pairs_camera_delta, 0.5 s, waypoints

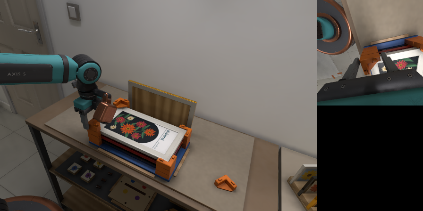R -262 62 795, -8 82 57, 45 -48 75, 63. Camera 645, 8 -82 -57

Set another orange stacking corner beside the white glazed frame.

position x=-1 y=-17 z=-8 rotation rx=+0.0 ry=-0.2 rz=-0.1 grip=+4
